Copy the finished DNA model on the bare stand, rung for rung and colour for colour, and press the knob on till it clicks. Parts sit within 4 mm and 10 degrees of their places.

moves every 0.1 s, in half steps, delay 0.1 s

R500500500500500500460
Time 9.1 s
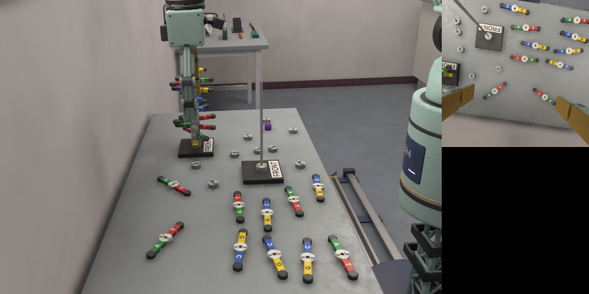C524 R476587515500600500501500400176e561422527

R509506489500504498460
R522516469499512496460
R534528451499522492500
R541536442498530488460
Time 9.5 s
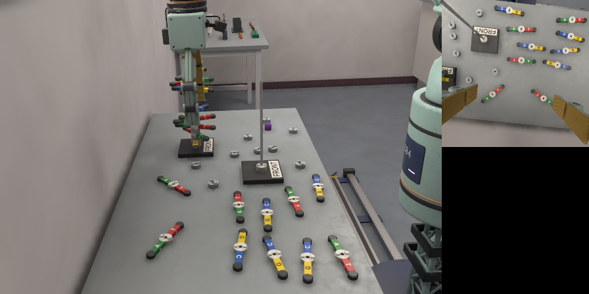C524 R479590511502600500495500400159e561422525

R542544438498532484460
R544548438496532482460
R546552435493532481460
R552554435491532479460
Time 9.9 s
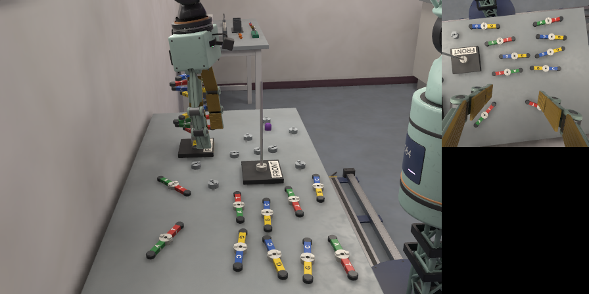C524 R488599498512599497472501404101e557427518

R555560430489532477460
R555564428487532478470
R555566428485532478500
R553568426483532478500
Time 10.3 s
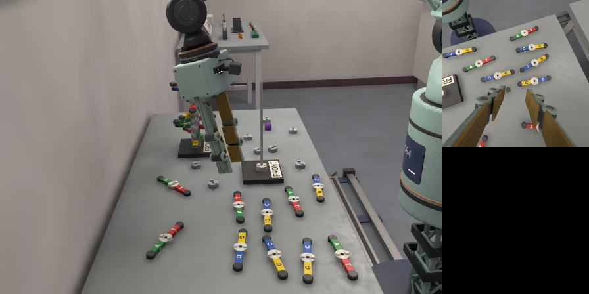C524 R499611484525596488451502413050e549434513

R551568427481532480500
R551568427480532483500
R551568429480534485500
R547566431482536486500
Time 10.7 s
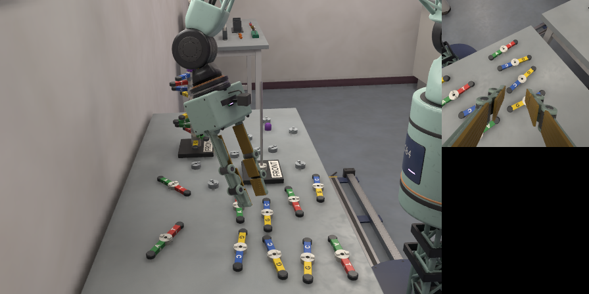C524 R510625469533590472433501426050e539445508

R542564438485534490500
R537560447487532494500
R526546464489524495500
R514530482492514499500
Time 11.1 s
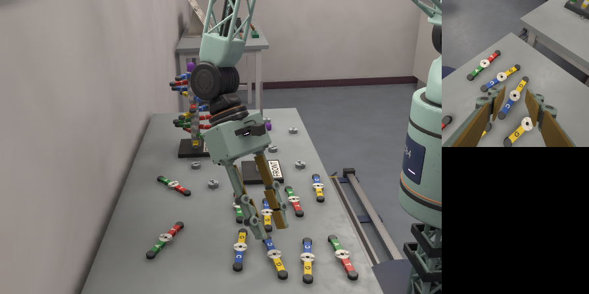C524 R519638457531585458418502443050e532454504

R503514494496506501500
hold
R498502500
hold
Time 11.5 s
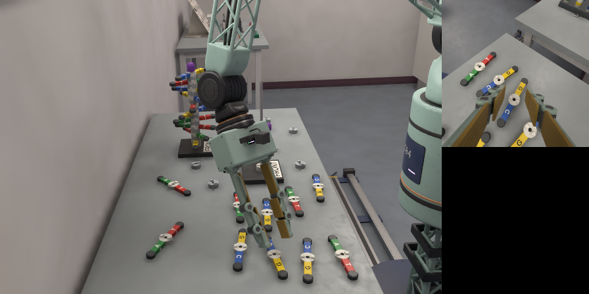C524 R520641455529584454415501447050e530457503

hold
R500514500
R502534500498500500500
R504546499
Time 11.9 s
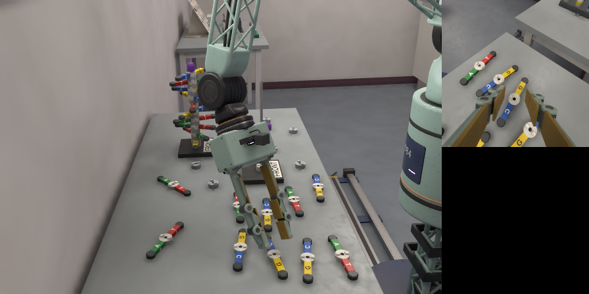C524 R520643455529584454416500446050e529458503

R502540500
R500524500
R500512500
hold
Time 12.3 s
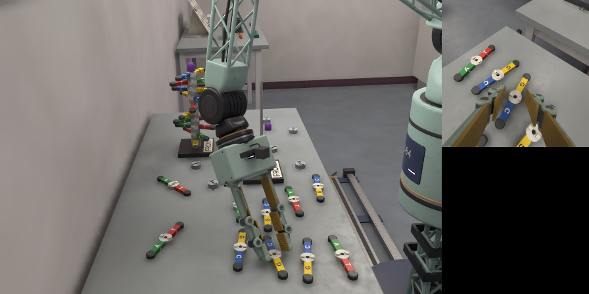C524 R520650455530583454416500446050e525465503

hold
R500500500500500500470
hold
hold
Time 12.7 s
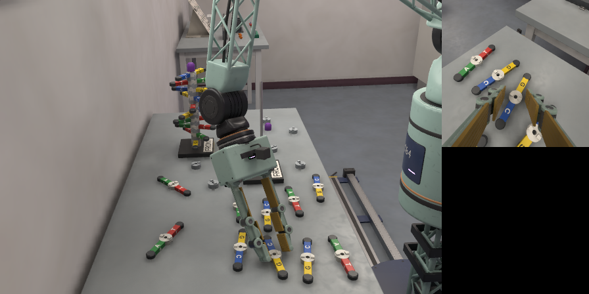C524 R520650455529584454416500446046e525465502

hold
hold
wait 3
R499482508
R500460518500502500500
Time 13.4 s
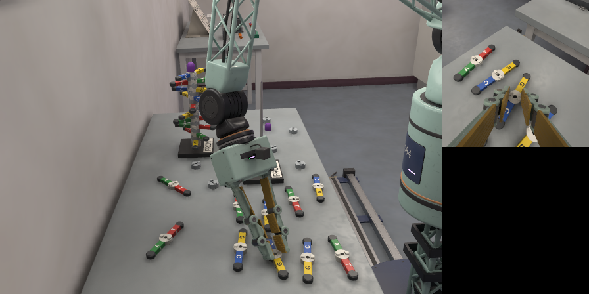C524 R520650455529584454416500446029e525465502

R502434542500504500500
R500420563
R498414579500502498500
R495418583502502498500
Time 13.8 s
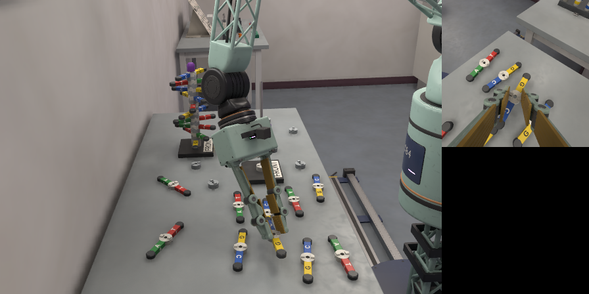C524 R520638463527584453414499449029e530454510

R493422586
R491420586502500498500
R487420584
R487420584501500496500
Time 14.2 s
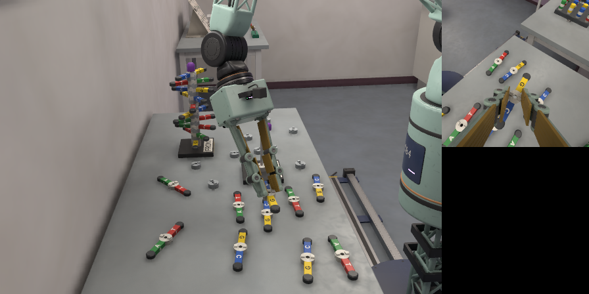C524 R519622480526584452413498451029e540441526

R485420583
R483420585502500498500
R485420585
R487422586
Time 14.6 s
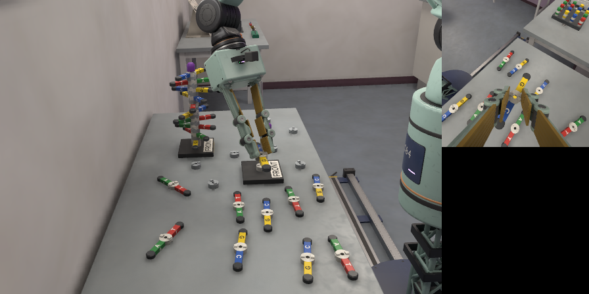C524 R516605497526584452413499451029e550430538

R488424588502500498500
R492426590
R499430595500502498500
R503434596500504498500
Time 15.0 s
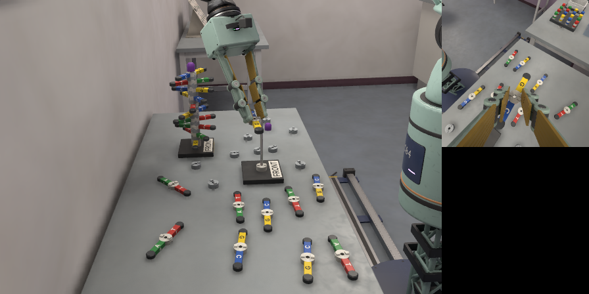C524 R514589515525584452412499452029e561422549

R509442602500504498500
R516450605502506498500
R524462608502508498500
R530472605502508498500
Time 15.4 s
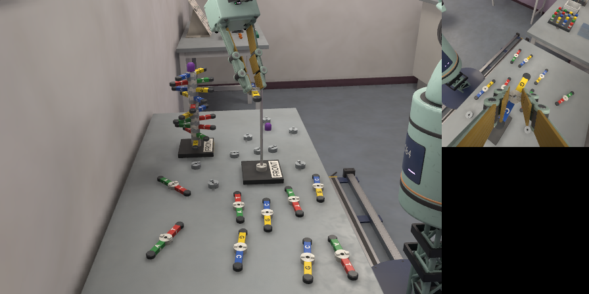C524 R516577536523584450410498456029e571416560

R528488587502506498500
R522500562503504496500
R512508533
R504508514
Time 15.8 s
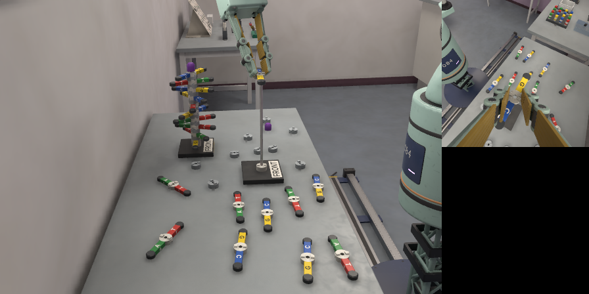C524 R521573554520583448408498462029e578414569

hold
R500502500
hold
hold
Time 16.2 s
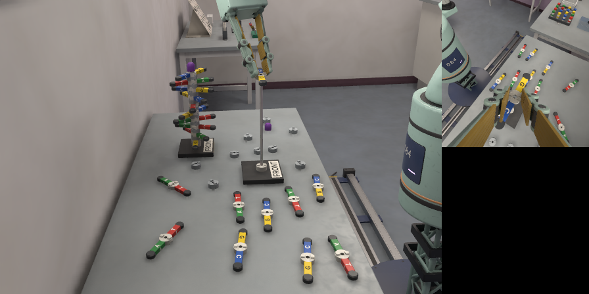C524 R522574555521584450408500461029e577415570

hold
R500504502
R500510502
R502512500
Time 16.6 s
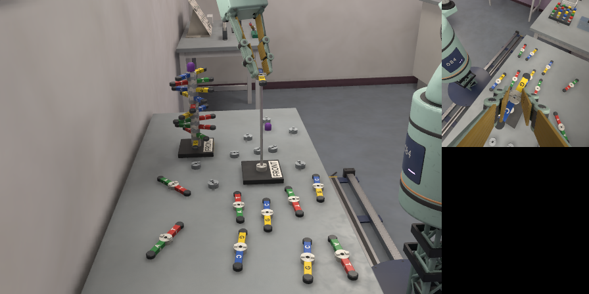C524 R522574555521584450408500461029e577415570

R502512500
R500512500
R498512500
R500510500
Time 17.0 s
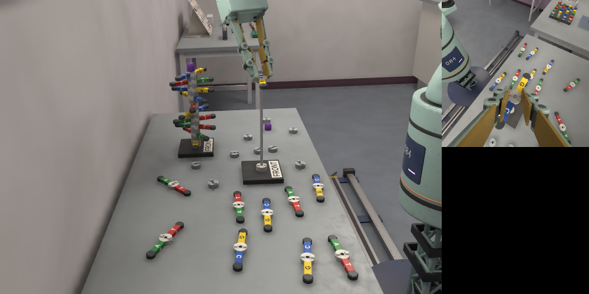C524 R522577555521584450408500461029e575416571

hold
hold
hold
R500530500
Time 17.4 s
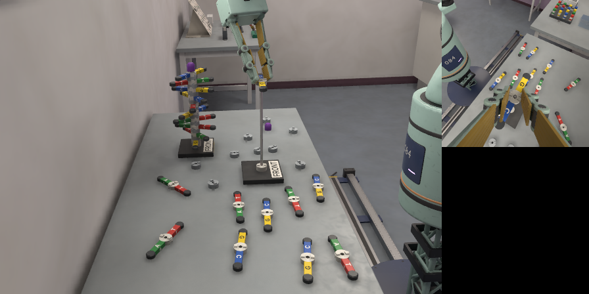C524 R522578555521584450408500461029e575416571

R500564500
R498598500
R500610500
R500618500
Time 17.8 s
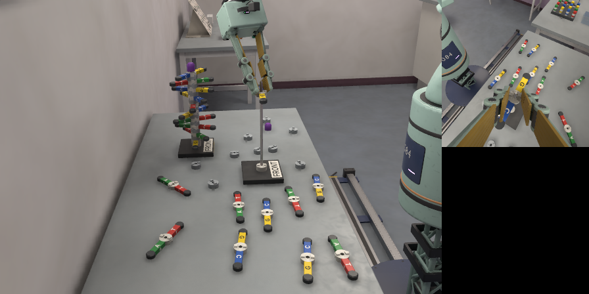C524 R522589555522583449408501461029e567422574

R500616500503502504500
R500616500
R500614500
R500610500
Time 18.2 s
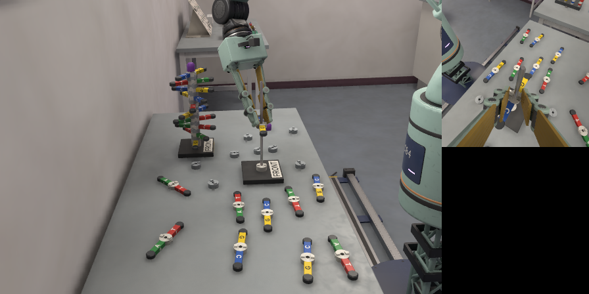C524 R522614555522583448408500461029e551437581

R500600500
R500584500
R500566500
R500548500
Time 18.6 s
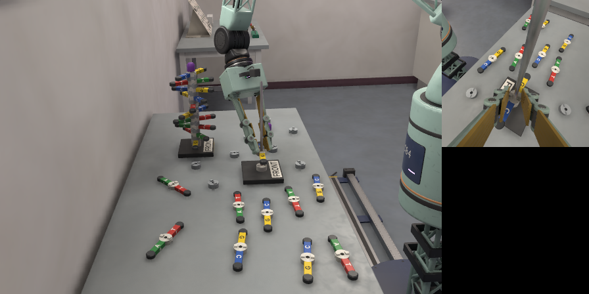C524 R522635555522583448408500462029e538452586

R500532500
R500516500
R500506500
hold
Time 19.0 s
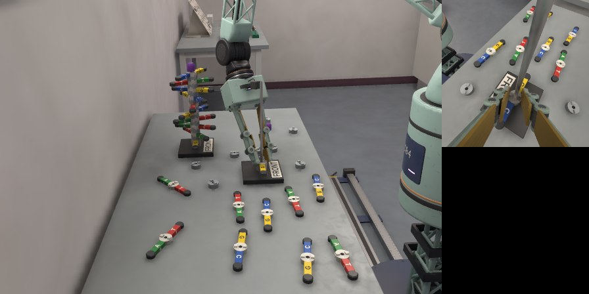C524 R522642555521583449408500462029e534458587

hold
R500500500
hold
hold
hold
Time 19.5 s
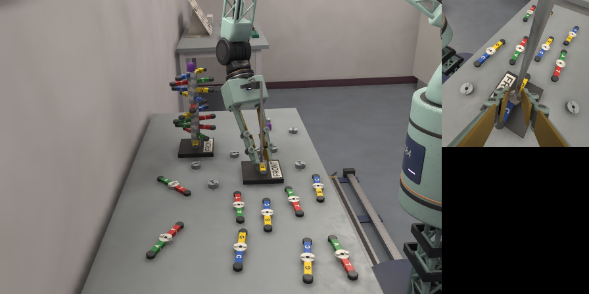C524 R522642555521584449408500462029e534458587

R500500500500500500521
hold
hold
hold
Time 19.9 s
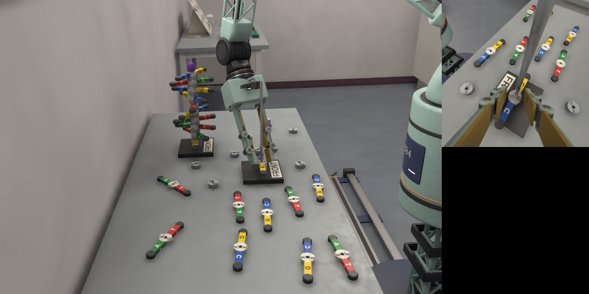C524 R522642555521584449408500462049e534457587

R499494506
R495476521500504500500
R497462535500506500500
R504456544500508500500
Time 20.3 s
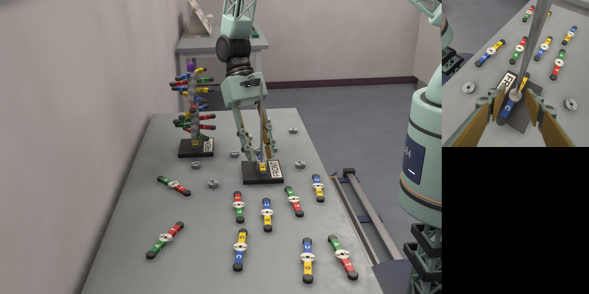C524 R522639558520584449407500463050e535456588

R516462544500508500500
R534476540
R550492530500500498500
R571508519500496498500
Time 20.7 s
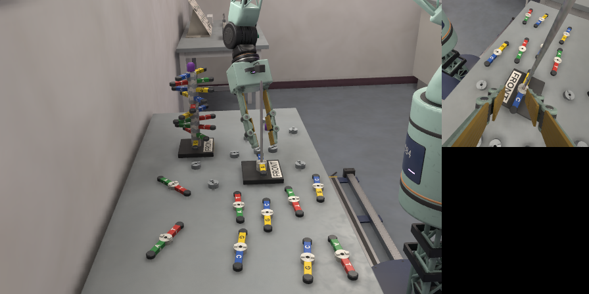C524 R526633567517584448405499468050e544449594

R586518507500494498500
R596526495502494498500
R591530488502494498500
R575530484502494498500
